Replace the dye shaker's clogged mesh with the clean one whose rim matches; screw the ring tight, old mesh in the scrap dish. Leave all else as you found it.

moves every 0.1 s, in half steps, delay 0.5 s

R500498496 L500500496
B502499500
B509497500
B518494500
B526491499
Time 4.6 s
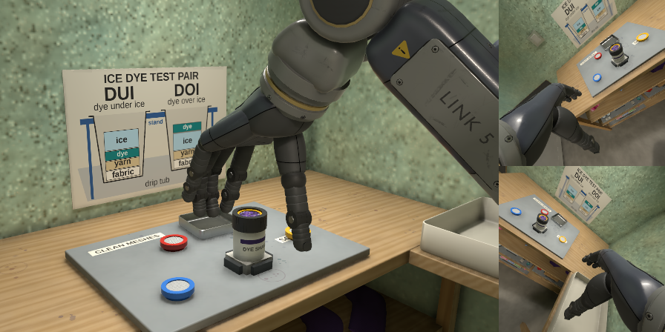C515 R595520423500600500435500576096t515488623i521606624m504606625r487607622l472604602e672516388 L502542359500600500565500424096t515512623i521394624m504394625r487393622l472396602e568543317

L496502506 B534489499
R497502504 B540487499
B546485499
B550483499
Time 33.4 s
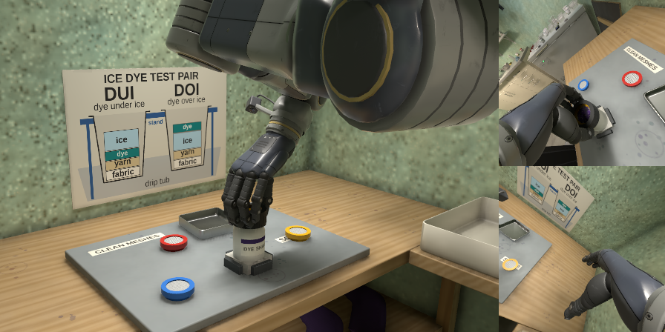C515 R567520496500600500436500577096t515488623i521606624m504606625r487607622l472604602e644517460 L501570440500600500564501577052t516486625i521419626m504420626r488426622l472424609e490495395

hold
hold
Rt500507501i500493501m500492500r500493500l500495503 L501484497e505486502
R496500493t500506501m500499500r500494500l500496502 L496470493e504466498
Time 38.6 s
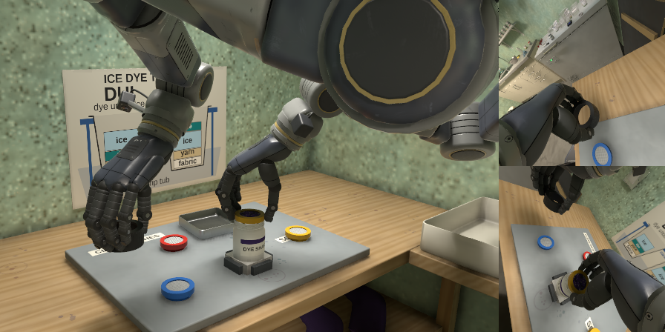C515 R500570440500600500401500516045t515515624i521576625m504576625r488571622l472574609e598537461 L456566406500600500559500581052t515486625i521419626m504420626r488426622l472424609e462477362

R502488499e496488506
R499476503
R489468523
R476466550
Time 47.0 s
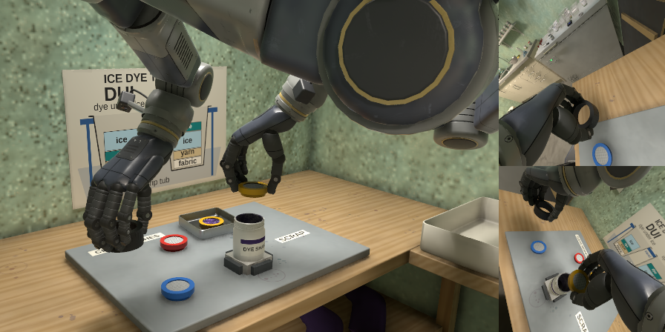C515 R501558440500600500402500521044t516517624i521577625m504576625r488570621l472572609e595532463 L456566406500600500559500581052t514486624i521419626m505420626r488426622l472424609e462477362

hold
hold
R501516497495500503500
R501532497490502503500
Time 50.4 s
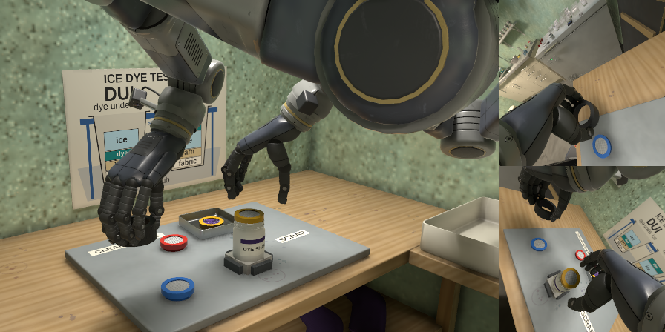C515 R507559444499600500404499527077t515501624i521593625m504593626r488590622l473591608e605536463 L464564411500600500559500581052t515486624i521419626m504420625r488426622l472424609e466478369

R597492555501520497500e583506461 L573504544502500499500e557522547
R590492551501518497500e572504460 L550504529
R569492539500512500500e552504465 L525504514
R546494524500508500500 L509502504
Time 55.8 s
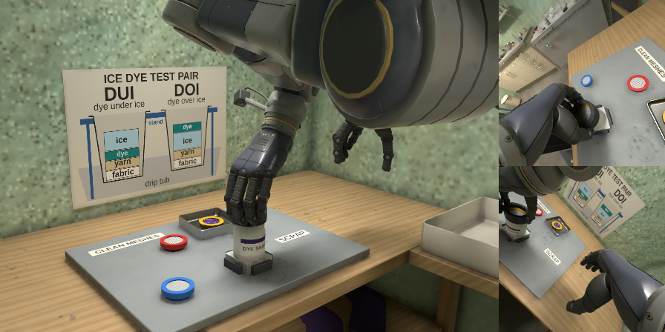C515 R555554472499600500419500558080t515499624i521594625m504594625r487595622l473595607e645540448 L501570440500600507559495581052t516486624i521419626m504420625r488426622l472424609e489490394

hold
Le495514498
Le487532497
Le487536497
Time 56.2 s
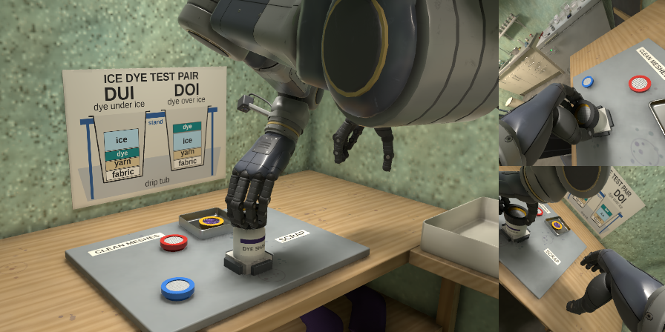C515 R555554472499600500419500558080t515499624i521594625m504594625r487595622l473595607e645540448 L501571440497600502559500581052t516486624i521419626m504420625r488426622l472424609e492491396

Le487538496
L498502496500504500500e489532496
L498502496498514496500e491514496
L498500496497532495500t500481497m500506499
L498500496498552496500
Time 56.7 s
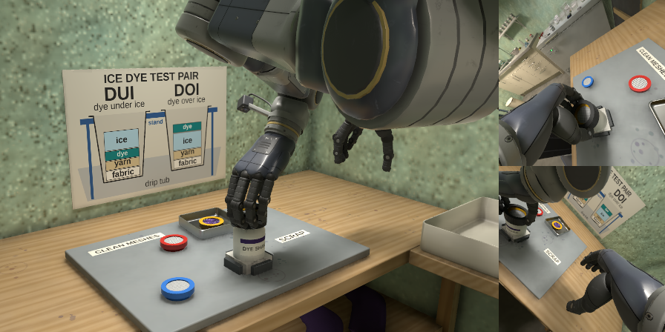C515 R555554472499600500419500558080t515499624i521594625m504594625r487595622l473595607e645540448 L501571440497600502559500581052t516486624i521419626m504420625r488426622l472424609e490496395

L498500496500572500500
L498500496500592500500e472466480
L501500497500602500500
L500500496500606500500e459458462
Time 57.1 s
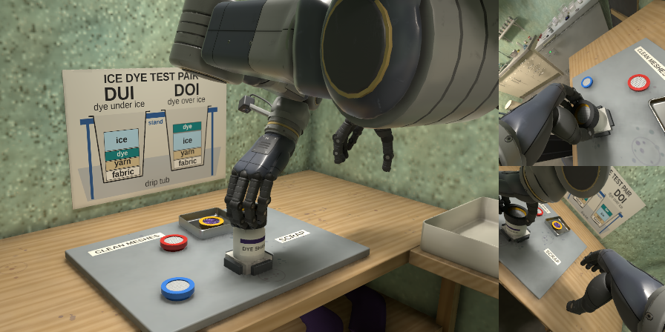C515 R555555472499600500419500558080t515499624i521594625m504594625r487595622l473595607e645540448 L501571440499600501565500576052t516486624i521419626m504420625r488426622l472424609e487499394

L500500496500606500500
L498500496500604500500e450466445
L498500496500604500500e446466433
L500498496500606500500e446468424
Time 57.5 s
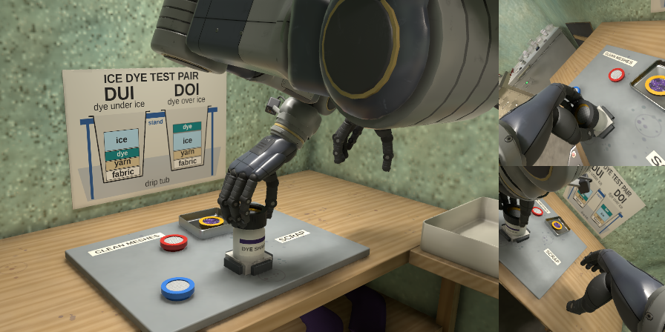C515 R555554472499600500418500558080t515499624i521594625m504594625r487595622l473595607e645540448 L501571440500600500597500526052t515486624i521419626m504420625r488426622l472424609e481492389

L500498496499604498500
L498500496499602498500e461476426
L500500496501594497500
L500500496502570499500e492472466
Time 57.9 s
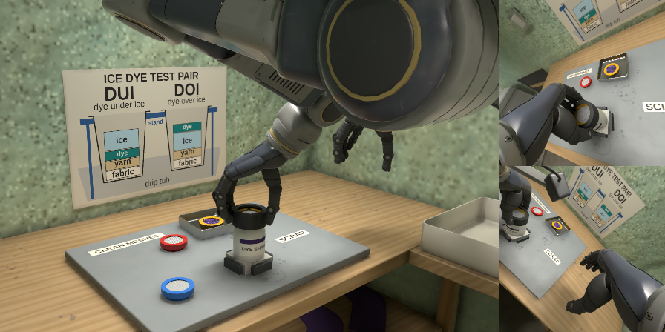C515 R554554472499600500419500558080t515499624i521594625m504594625r487595622l473595607e645540448 L501571440500600500586500449052t515486624i521419626m504420626r488426622l472424609e470484377

L499500498500546500500
L499500498499536498500
L499500498499536498500
L497500499500536500500e495506494
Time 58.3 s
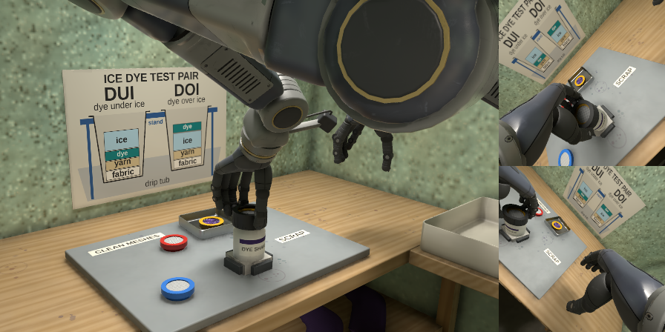C515 R554554472500600500419500558080t515499624i521594625m504594625r487595622l473595607e645540448 L500571440500600499525499403052t515486624i521418626m504420626r488426622l472424609e462478362

L497500499500538500500e466558472
L501500497500542500500e453600459
L501500497500546500500e459614458
L498498496500546500500e476616474
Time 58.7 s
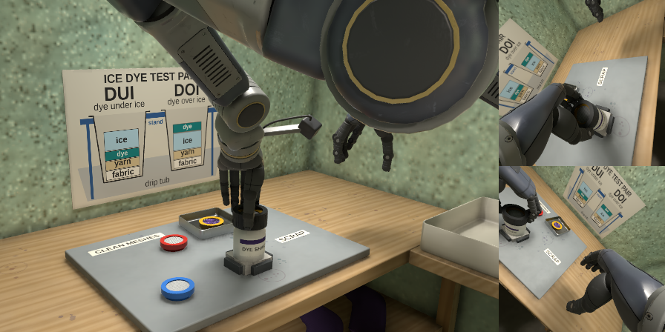C515 R555555472499600500419500558080t515499624i521594625m504594625r487595622l473595607e645540448 L500571439500600500488500401052t515486624i521418626m504420626r488426622l472424609e463472360

L498498496500548500500
L499500498500562500500
L499500498499578503500
L499500498501588502500e524542557
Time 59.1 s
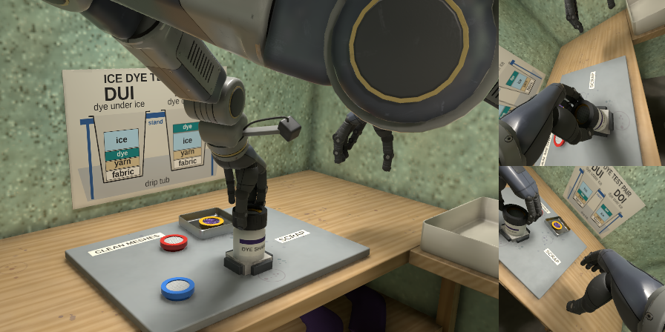C515 R554554472499600500419500558080t515499624i521594625m504594625r487595622l473595607e645540448 L500571440500600500459500409052t515486624i521418626m504420626r488426622l472424609e455489353

L499500498501598502500
L499500498501606502500e548508597
L501500497499608503500
L501500497499596503500
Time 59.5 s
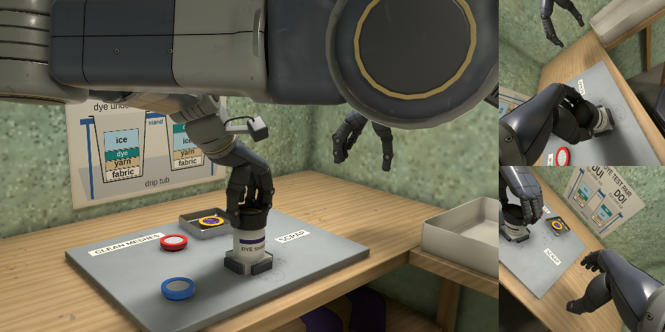C515 R554554472500600500419500558080t515499624i521594625m504594625r487595622l473595607e645540447 L500571440501600500425500434052t515486624i521418626m504420626r488426622l472424609e455507354

L499498498500576500500e557490570
L498498496500550500500
L498498496500524500500
hold
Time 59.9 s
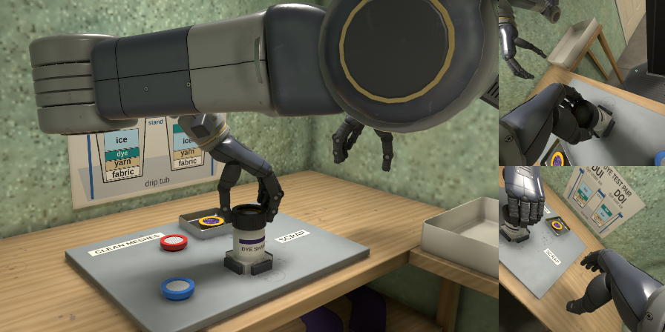C515 R554554472500600500419500558080t515499624i521594625m504594625r487595622l473595607e645540448 L500571440500600500400500502052t515486624i521418626m504420626r488426622l472424609e465510372

hold
hold
L500498496501500502500
Lt500485498i500510499m501506499
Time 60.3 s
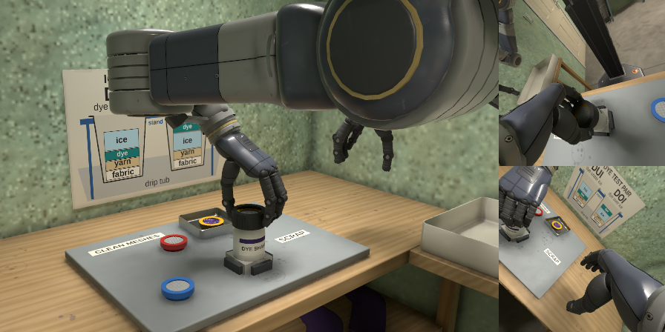C515 R555555472499600500419500558080t515499624i521594625m504594625r487595622l473595607e645540448 L500571440501600500413501549052t515486624i521419626m504420626r488426622l472424609e474509383

Lt500494500i500504500m500502500
L501498497500498500500t500501500i500499500m500499500r500499500l500499500
L501498497500494500500t500502500i500498500m500498500r500498500l500498500
L501500497500486500500t500503500i500497500m500497500r500496500l500496500
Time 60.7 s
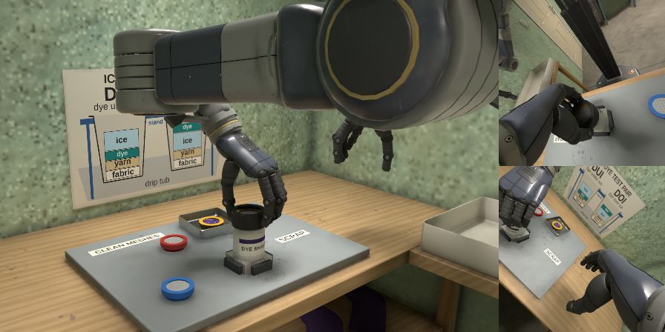C515 R554554472500600500418500558080t515499624i521594625m504594625r487595622l473595607e645540448 L500571440500600500414501550052t515486624i521419626m504420626r488426622l472424609e474509383

L500500496500464500500t500504500i500496500m500496500r500495500l500495500
L500498496500438500500t500507500i500494500m500494500r500487500l500488500e455504446
L498498496500416500500t500505500i500497500
L497498495500400500500e441502409
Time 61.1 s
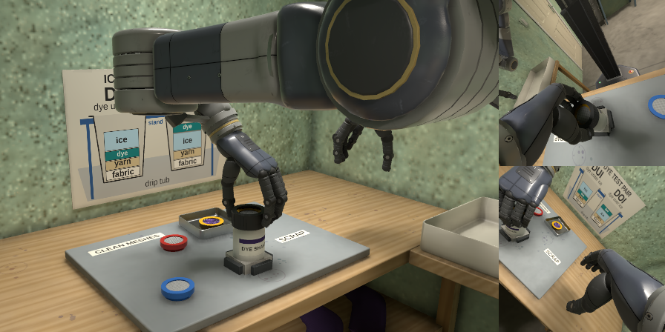C515 R555555472499600500419500558080t515499624i521594625m504594625r487595622l473595607e645540448 L500571440500600500413500549055t515488624i521417626m504419626r488425622l472423609e473509382

L500498496503394501500
L500498496503394501500e458478416
L503496496502406499500
R502500499 L503498496502418499500e484436463
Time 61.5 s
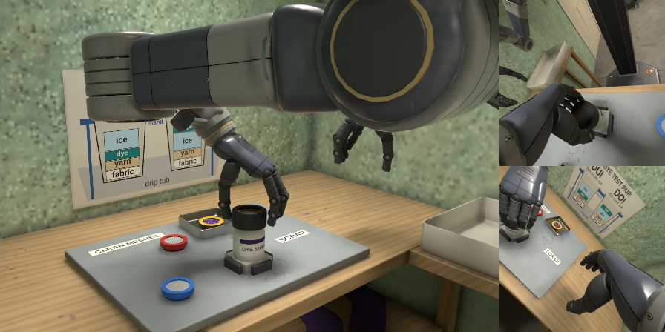C515 R554555472499600500419500558080t515499624i521594625m504594625r487595622l473595607e645540448 L500571440499600499400500508067t515494625i521412626m504413626r488414622l472411609e464510371

L502500499500426500500
L502500499500438500500e508410507
L504500498502450499500
L501498497502454499500
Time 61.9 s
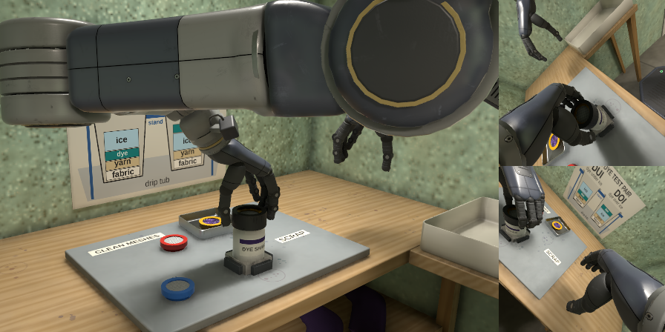C515 R554554472500600500419500558080t515499624i521594625m504594625r487595622l473595607e645540448 L500571440499600499423499436068t515495624i521412626m504412626r488411622l472410609e455505353

L501496497499454498500e521442525
L503498496499452498500e508490516
L503500496500444500500e487550500
L502500499500434500500
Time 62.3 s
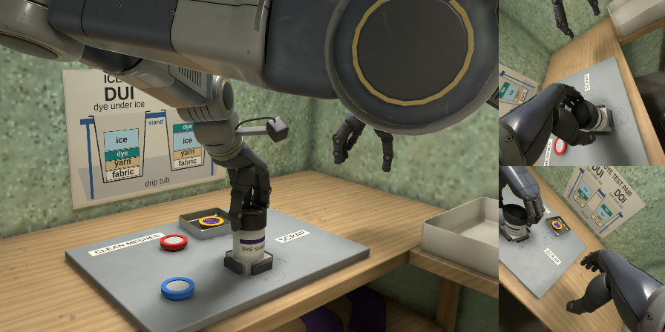C515 R554555472500600500419500558080t515499624i521594625m504594625r487595622l473595607e645540448 L500571440499600500461499408068t515495624i521412626m504412626r488411622l472410609e456487354

L498498501503426501500
L501498502503412501500
L503498501500398500500e537534578
L502498499500392500500
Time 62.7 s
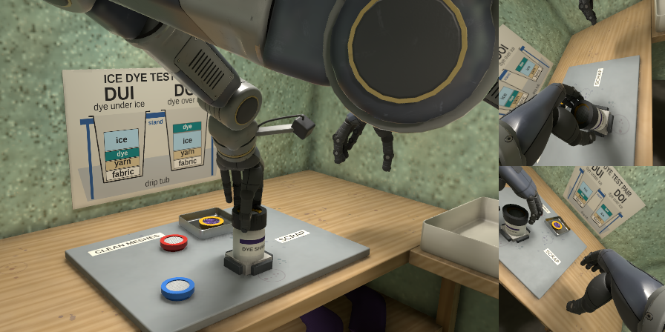C515 R555555472499600500418500558080t515499624i521594625m504594625r487595622l473595607e645540448 L501571439500600499497499400068t515495624i521412626m504412626r488411622l472410609e458484357

L502498499499392503500e556528586
L501500497498392501500e563516580
L501500497498392501500e565518572
L501500497498392501500e561526559
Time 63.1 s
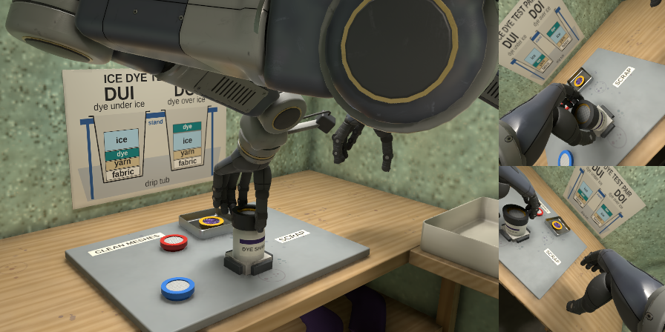C515 R554555472500600500419500558080t515499624i521594625m504594625r487595622l473595607e645540448 L500571440501600500558499419068t515495624i521412626m504412626r488411622l472410609e461494367

L501500497500394500500e560512553
Re498502501 L501500497500394500500e561486546
L501498497500398500500e557472538
L499496498500418500500e546476529
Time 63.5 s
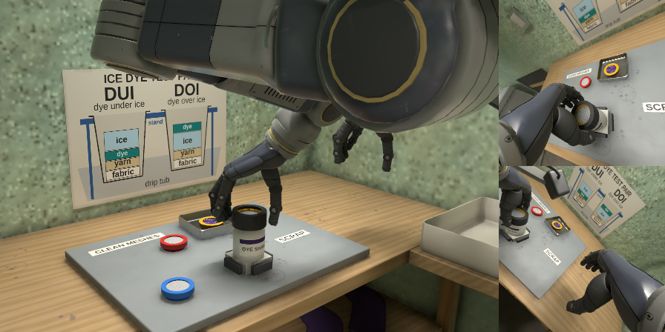C515 R555555473500600500419500558080t515499624i521594625m504594625r487595622l473595607e645540448 L500571440500600501599500487068t515495624i521412626m504412626r488411622l472410609e474499384

L499496498500442500500
L499498498500470500500
hold
hold
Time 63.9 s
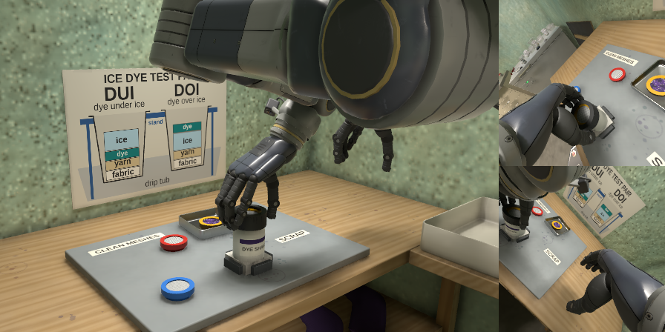C515 R555555473499600500419500558080t515499624i521594625m504594625r487595622l473595607e645540448 L501571440500600500579500562068t515495624i521412626m504412626r488411622l472410609e486497393

hold
hold
hold
Le495516498
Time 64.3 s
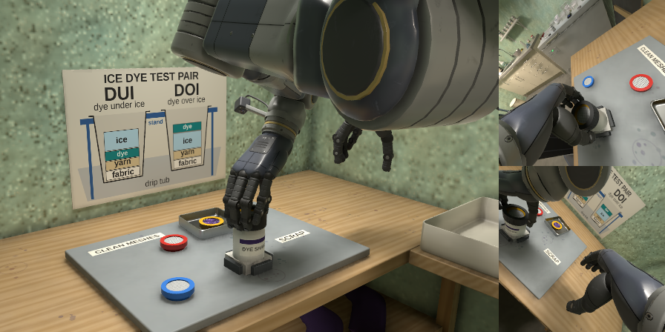C515 R554555472500600500419500558080t515499624i521594625m504594625r487595622l473595607e645540448 L500571440499600500559501581068t515495624i521412626m504412626r488411622l472410609e490497395

Lt500497500i500501500m500503500r500502500l500501500e493528495
Lt500489500i500509500m500511500r500510500l500510500
L501500497502502499500i500510500r500511500
L501500497502504499500t500496500i500509500m500506500r500505500
L498500496500506500500i500500499m500501499r500505500l500502499
L498500496500514500500t501486498i500505499m500504498
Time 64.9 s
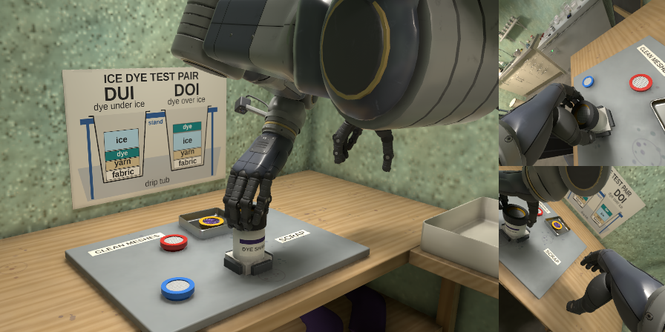C515 R555555472500600500419500558080t515499624i521594625m504594625r487595622l473595607e645540448 L501571440500600500559500581068t515495624i521412626m504412626r488411622l472410609e489500395

L501500497500522500500t502473495i499510498m501507498l500501500
L501498497500528500500t502469493i499515498m501509498
L500498496500530500500t501472494
L498498496500530500500t501472494i500517498m501512498r500503500l500503500
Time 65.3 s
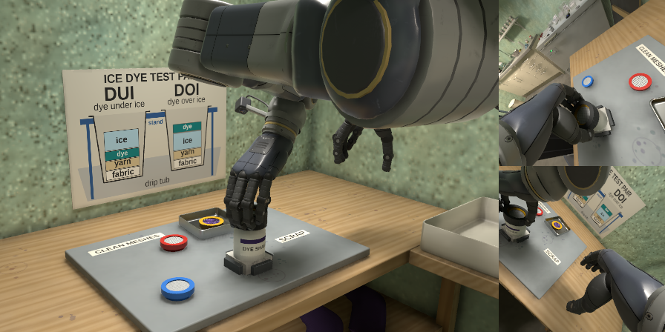C515 R555555472499600500419500558080t515499624i521594625m504594625r487595622l473595607e645540448 L501571440500600500561500579055t515489625i521419626m504420626r488421622l472420609e488500394

L498498496500528500500t500474495
L500498496500528500500t500476495i500515498m501511498e493486495
L501500497500532500500t500478496i499513498m500510498
L499500498500558500500t500481497i499511499m500509499
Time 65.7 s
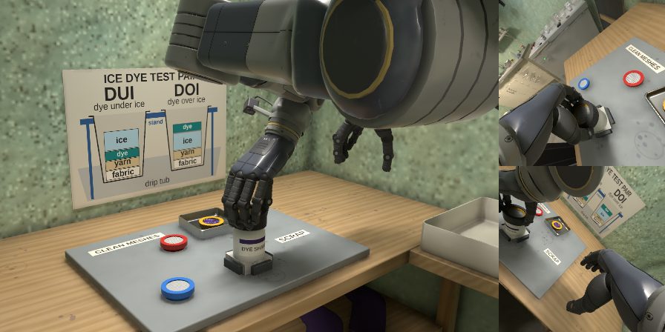C515 R555555473499600500419500558080t515499624i521594625m504594625r487595622l473595607e645540448 L501571440500600500574500568052t516485624i521418625m504419625r488424622l472421609e486499393

L498498496502592499500t499483498i499510500e466462472
L498498496502610499500t499484498i499510499m501508499
L498500496500614500500t499484498i500509499e446460446
L500500496500614500500e443462435
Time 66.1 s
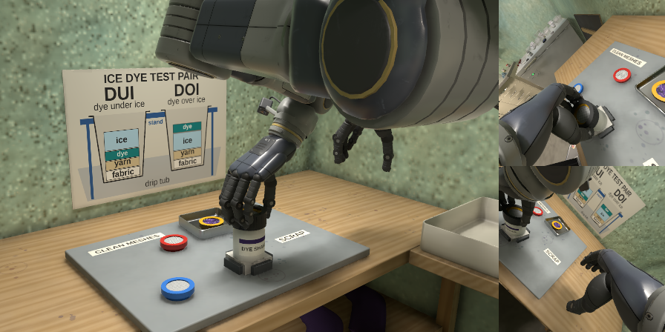C515 R555555472499600500419500558080t515499624i521594625m504594625r487595622l473595607e645540448 L501571440500600500587500550052t516486624i522419625m504420625r488427622l472424609e484496392

L500500496500614500500m501507499e442462424
L500500496500614500500
L500500496502614499500e451476415
L500500496502594499500
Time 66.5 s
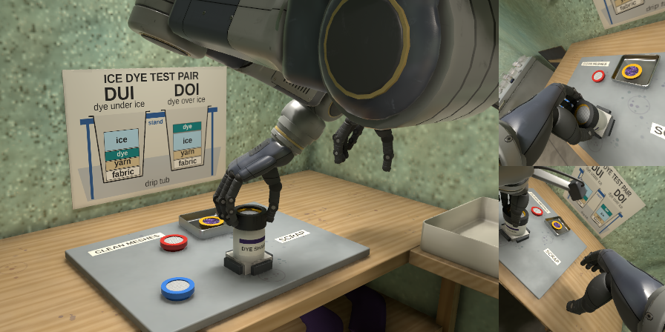C515 R555555472499600500418500558080t515499624i521594625m504594625r487595622l473595607e645540448 L500571440501600500598499482052t515487624i521419626m503420626r488427622l472424609e475488383

L500500496499570498500e487474462
L499500498499558498500
L499502498499556498500e513458496
L498500496499548498500t500483497i499510499m500509498e513466500
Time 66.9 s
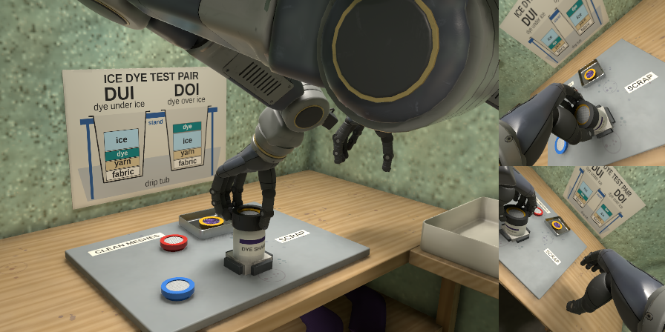C515 R555555472499600500419500558080t515499624i521594625m504594625r487595622l473595607e645540448 L501571440500600499550500413052t515487624i522419625m504420626r488427622l472424609e463481366

L497500499500540500500e490510489
L497500499500536500500e466558472
L499500498499536498500t501482497i499511499e459586462
L499500498499536498500t501481497e464598464
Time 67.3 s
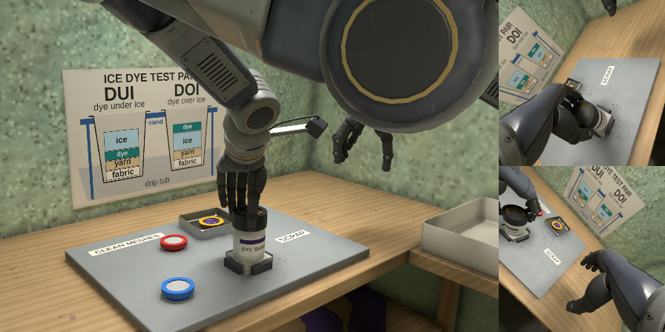C515 R555555472500600500419500558080t515499624i521594625m504594625r487595622l473595607e645540448 L501571440500600500497499400052t515486624i522419625m504419626r488427622l472424609e463474361

L499500498500536500500t500481497e474598470
Re498498501 L501500497500546500500e486608480
L499500498500564500500
L499500498500578500500
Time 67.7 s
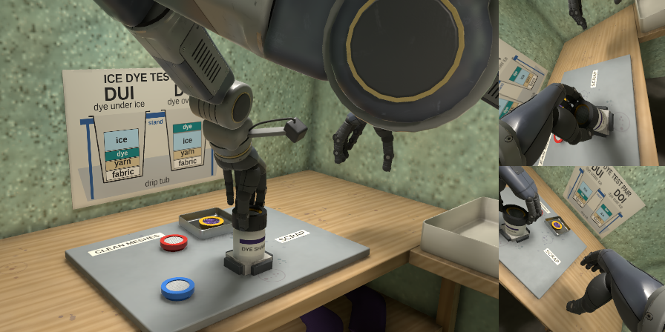C515 R555555472499600500419500558080t515499624i521594625m504594625r487595622l473595607e645540448 L500571440500600500467500406052t515486624i521419625m503420626r488427622l472424609e458483356

L499500498501592502500
L499500498501606502500
L499500498501614502500e552506604
L501500497499616503500
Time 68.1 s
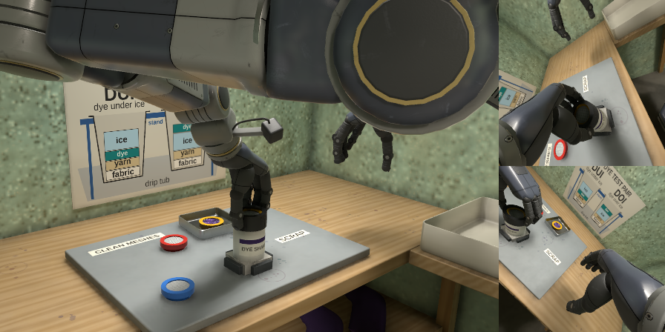C515 R554555472500600500419500558080t515499624i521594625m504594625r487595622l473595607e645540448 L500571440500600499439500421052t515486624i521419625m503420626r488427622l472424609e454504351

L501498497499600503500
L499498498500576500500e557488570
L498498496500548500500
hold
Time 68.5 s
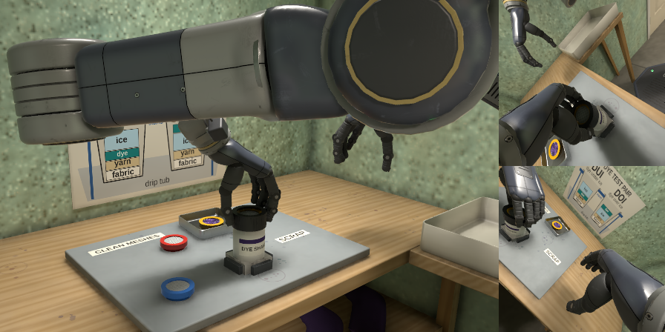C515 R554555472500600500419500558080t515499624i521594625m504594625r487595622l473595607e645540448 L500572440500600500402500482052t515486624i521419625m503420626r488427622l472424609e462512367

hold
hold
hold
Lt499487499i500508500m501506499
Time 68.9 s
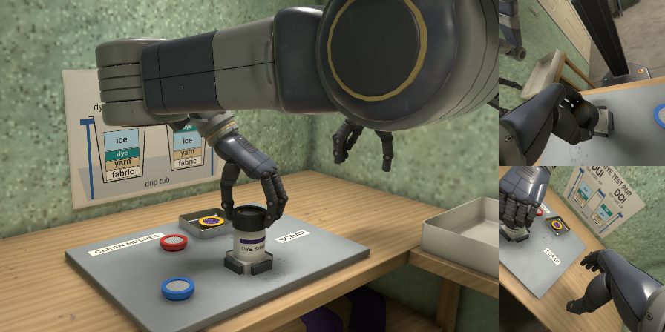C515 R555555473500600500419500558080t515499624i521594625m504594625r487595622l473595607e645540448 L500572440501600500411501546052t515486624i521419625m503420626r488427622l472424609e473510382

L501498497501498502500t500496500i500502500m500502500
L501498497501494502500t500501500i500499500m500499500r500499500l500499500
L498498496500484500500t500502500i500497500m500498500r500497500l500497500
L498498496500462500500t500503500i500496500m500496500r500496500l500496500e473504469
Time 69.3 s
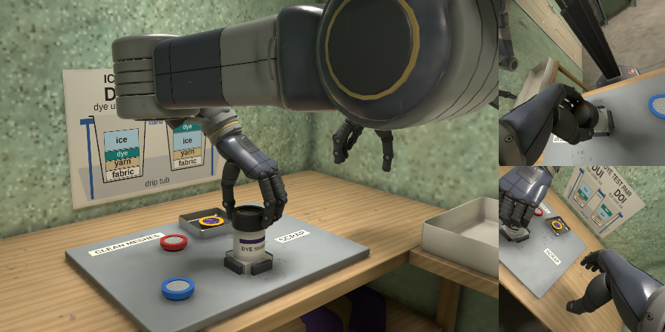C515 R555555472500600500419500558080t515499624i521594625m504594625r487595622l473595607e645540448 L500572440500600500413500550052t515486624i521419625m503420626r488427622l472424609e474510382

L500498496500436500500t500505500i500496500m500496500r500494500l500494500
L500500496500414500500t500506500i500495500m500494500r500487500l501490500e445506425
L500500496502400499500i500498500m500496500
L500498496502394499500t500502500e449498407
L500498496502396499500
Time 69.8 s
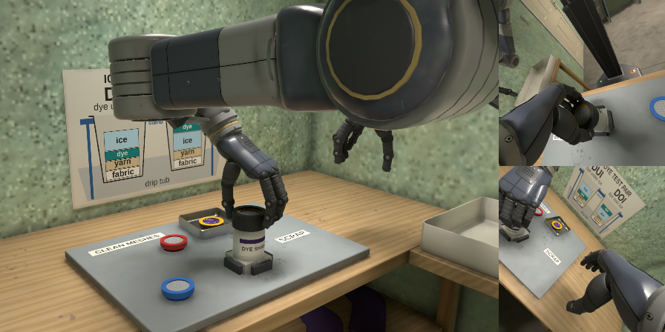C515 R555555473499600500419500558080t515499624i521594625m504594625r487595622l473595607e645540448 L500572440500600500409500541057t515489624i521417626m503418626r488425622l472422609e470510379

L501498497502406499500m501500500e471462438
L503498496502418499500e483436466
L501498497500428500500l500499500
L502498499500436500500
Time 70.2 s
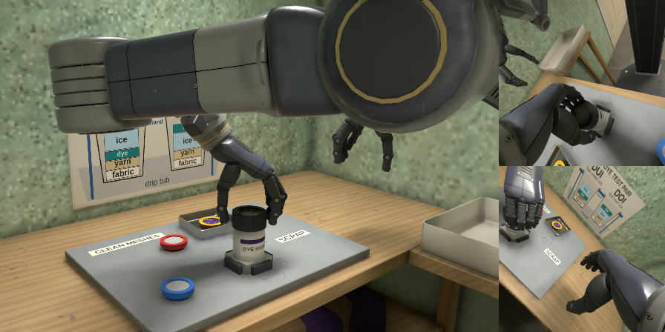C515 R554555472499600500418500558080t515499624i521594625m504594625r487595622l473595607e645540448 L500572440499600499403499476067t515494625i521412626m503412626r488413622l473412609e458511360

L502500499500444500500l499499500
L503500496501448497500l499499500e510452515
L503498496501448497500e505484511
L501498497500444500500
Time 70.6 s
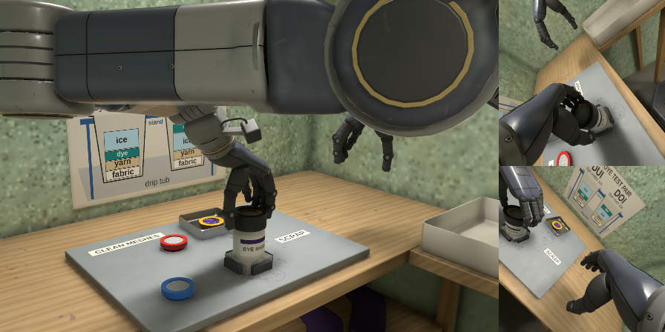C515 R554554472500600500419500558080t515499624i521594625m504594625r487595622l473595607e645540448 L500572439500600499440499420067t515495625i521412626m504412626r488412622l473412609e454499351

L502498499500438500500
L501498502500434500500
L501498502501422502500e517530547
L502498499501406502500
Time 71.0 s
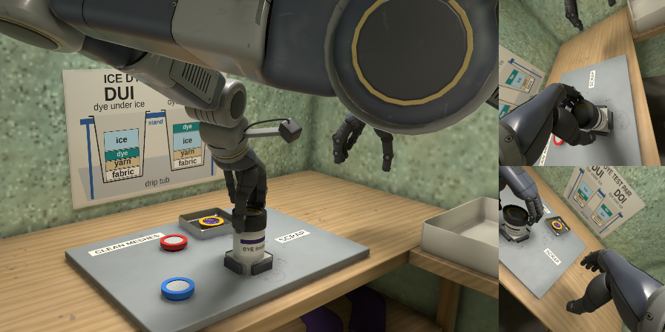C515 R555555472500600500419500558080t515499624i521594625m504594625r487595622l473595607e645540447 L500572439500600499477500403067t515495625i521412626m504412626r488412622l472410609e456488354

L502498499500396500500e545528585
L500498500500392500500
L502500499501392502500e560530584
L501502497498392501500
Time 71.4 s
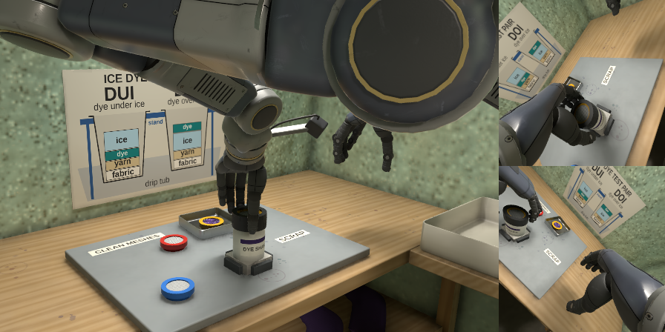C515 R554555472500600500419500558080t515499624i521594625m504594625r487595622l473595607e645540448 L500572439501600499524499403067t515495625i521412626m504412626r488412622l472410609e458494360

L501500497498392501500e564526566
L502502495497392499500e563496558
Re496502502 L501500497500394500500e565468555
Re496502500 L499498498500394500500e564458546
